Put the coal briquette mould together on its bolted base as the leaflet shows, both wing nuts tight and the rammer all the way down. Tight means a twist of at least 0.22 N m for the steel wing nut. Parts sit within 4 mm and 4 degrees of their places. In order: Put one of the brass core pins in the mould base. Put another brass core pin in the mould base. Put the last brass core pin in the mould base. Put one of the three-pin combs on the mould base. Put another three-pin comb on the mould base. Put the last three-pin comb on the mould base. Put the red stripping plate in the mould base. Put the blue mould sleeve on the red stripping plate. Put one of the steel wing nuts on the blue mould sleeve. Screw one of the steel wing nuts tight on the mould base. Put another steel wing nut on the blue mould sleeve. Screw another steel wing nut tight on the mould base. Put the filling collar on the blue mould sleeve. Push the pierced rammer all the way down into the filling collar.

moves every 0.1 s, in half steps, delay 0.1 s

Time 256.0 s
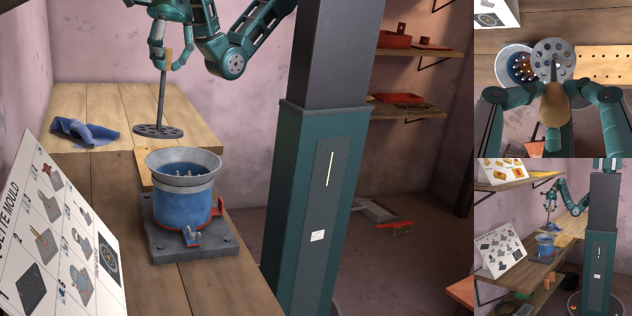C522 R467543486494599487518514597025t500480651i519511652m483510652e499546532

R553506413514468497500i468482478m532483478
R546512423517468496500t500524487i468482478m532483478
R541512432517468496500i468482478m532483478
R529512445511474497500i468482478m532483478
R518508457504484498500i468482478m532483478
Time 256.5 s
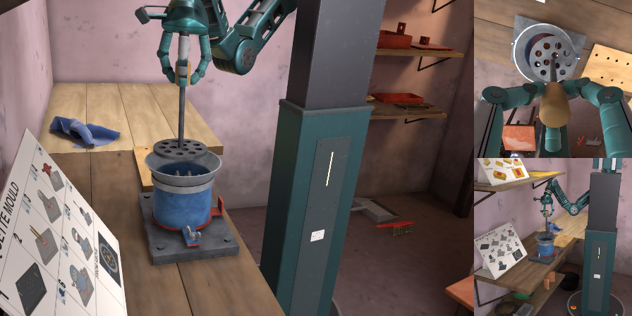C522 R479547466500600500490500600025t500480651i520511652m483510652e504539518

R509502476500492500500i468482478m532483478
Ri468482478m532483478
Ri468482478m532483478
Ri468482478m532483478
Ri468483478m532483478
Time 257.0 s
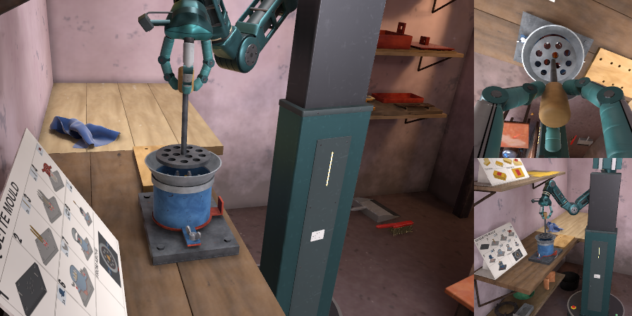C522 R480548463500600500487499599025t500480651i520511652m483510652e504538516

Ri468483478m532483478
R501508501i468483478m532483478
R503528500500502500500i468483478m532483478
R503542500i468483478m532483478
R503540500i468483478m532483478
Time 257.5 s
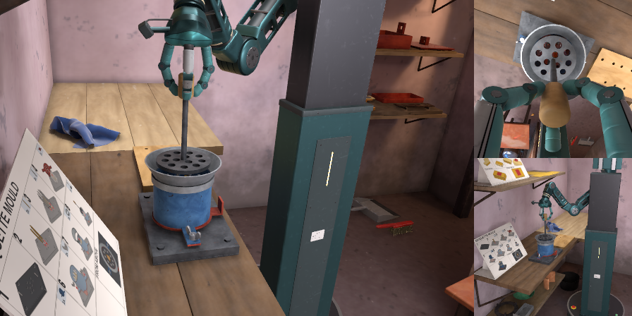C522 R480554463500600501488499599025t500480651i520511652m483510652e506541518

R501534501i468483478m532484478
R501526501i468483478m533484478
R501522501i467483478m533484478
R501526501i467483478m533484478
R501534501i467483478m533484478
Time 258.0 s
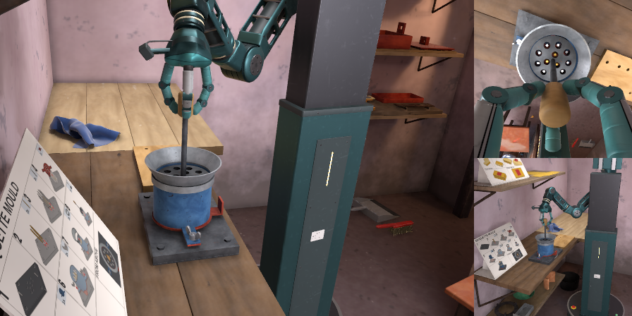C522 R480563463500600501488499599025t500480651i520511652m483510652e509546522

R501544501i467483478m533484478
R501550501i467483478m533484478
R500552500i467483478m533484478
R500548500i467483478m533484478
R501544501i467483478m533484478
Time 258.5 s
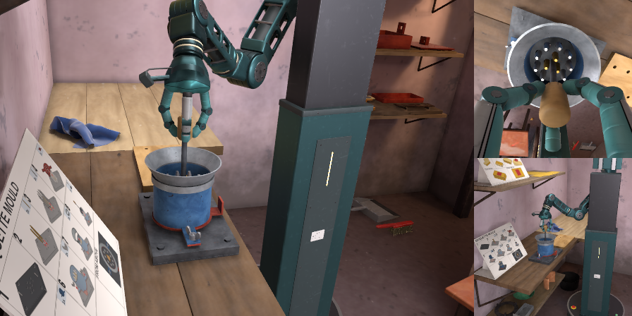C522 R480576463500600501488499599025t500480651i520511652m483510652e512551526

R501530501i467483478m533484478
Ri467483478m533484478
Ri467483478m533484478
Ri467483478m533484478
Ri467483478m533484478
Ri467483478m533484478
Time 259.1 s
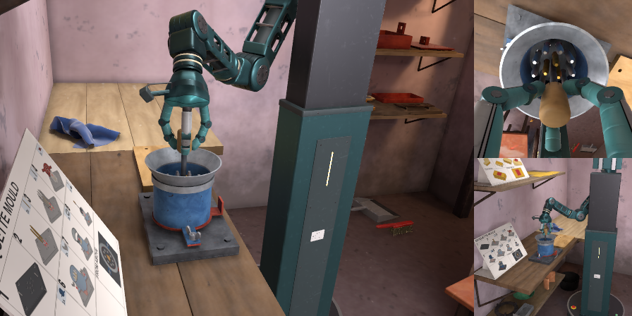C522 R480581463500600501488499599025t500480651i520511652m483510652e513552528

R501496501i467483478m533484478
R501500501i467483478m533484478
R500502500i467483478m533484478
R500504500i467483478m533484478
R500504500i467483478m533484478
R501504501i467483478m533484478
R501504501i467483478m533484478
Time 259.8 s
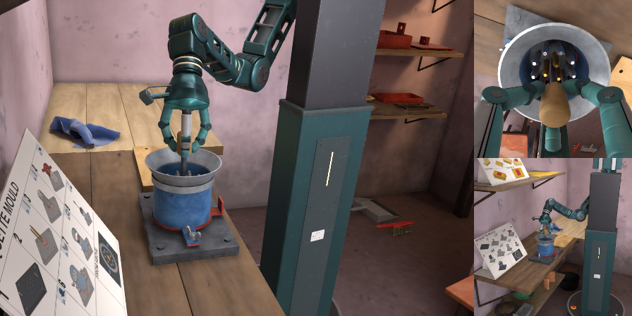C522 R480583463500600501488499599025t500480651i520511652m483510652e513553528

Ri467483478m533484478
Ri467483478m533485478
Ri467483478m533485478
Ri467483478m533485478
R501502501t500519491i474487485m526488485
R501504501t500506497i490495496m510496496
Rt500499500i500500501m500500501
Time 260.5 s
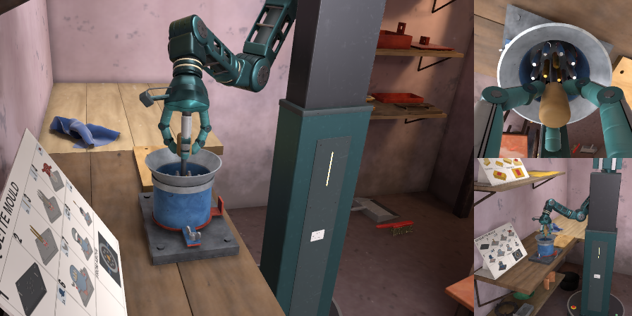C522 R480583462500600500488500599026t500480652i520511652m482510652e514553528

Rt500499500i501500500m499501500
R501500501t500499500i501501500m499501500
R501478501t500498499i501501499m498501499
R503450503t500495500i504502500m494503500
R509430514t500487500i510506500m489506500
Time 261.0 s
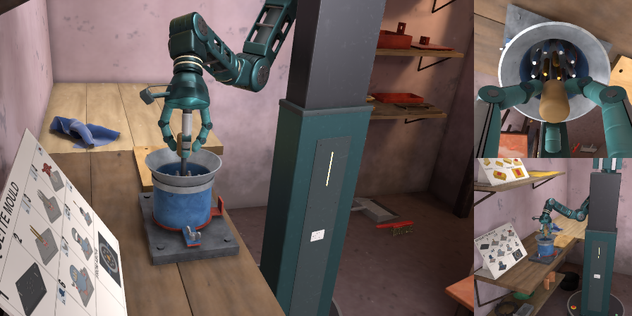C522 R480579463500600500488500599034t500475651i523513652m479512652e513552527

R518430530t500484501i514508500m486508500
R531456555t500483501i515509500m484509500
R543484577t500487500i511507500m487507500
R551500587t500492500
R550500584
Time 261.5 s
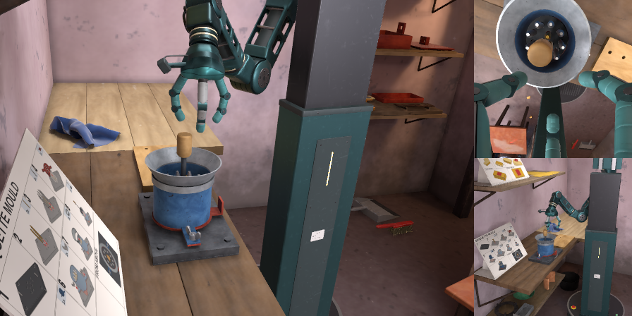C522 R491569480499600500488500599078t500452652i541524652m459523653e516557533

R540502569
R526502548
R514502523
hold
R501500501
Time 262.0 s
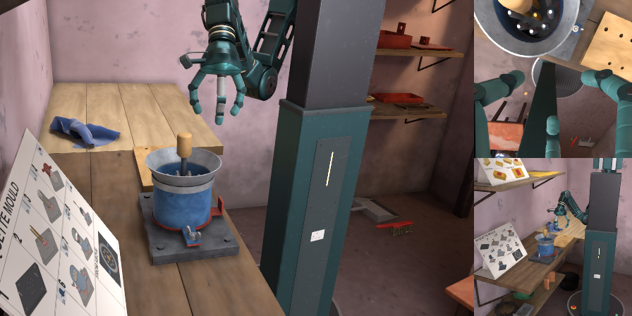C522 R496569488500600500488500599080t500452652i542524652m459524653e520561540

hold
hold
hold
hold
hold
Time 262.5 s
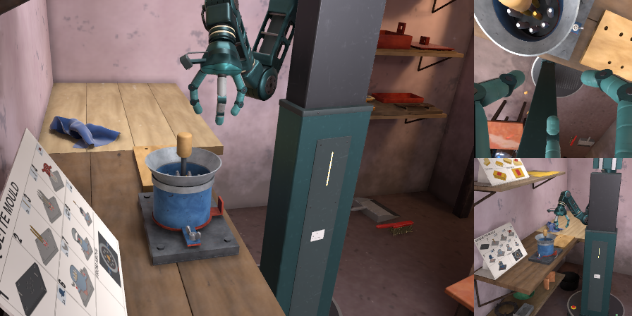C522 R496569489500600500488500599080t500452652i542524652m459524653e520561540

hold
hold
hold
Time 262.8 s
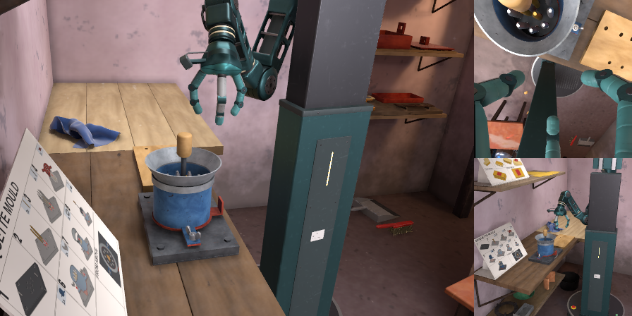C522 R496569488500600500488500599080t500452652i542524652m459524653e520561540

R500500500
done
